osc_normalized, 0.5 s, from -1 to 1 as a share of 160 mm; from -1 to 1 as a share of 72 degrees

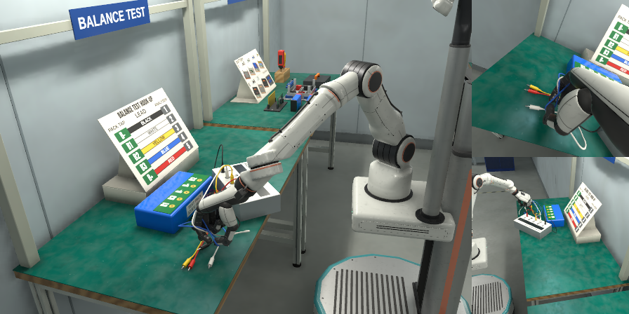R 576 513 40, 4 22 -98, 98 -20 0, 0, tips 25 55 153, 26 82 157, 9 61 103, -14 57 92, -30 55 83. Base. Camera 229 1411 756, 26 -87 -42, -96 -26 -5

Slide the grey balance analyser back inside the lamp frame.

[0.000, -0.011, 0.029, 0.000, 0.000, 0.000, 0.25, -0.013, -0.240, 0.132, -0.030, 0.259, 0.132, 0.001, 0.002, 0.006, 0.001, -0.001, 0.014, 0.003, 0.000, 0.007, 0.000, 0.000, 0.000]
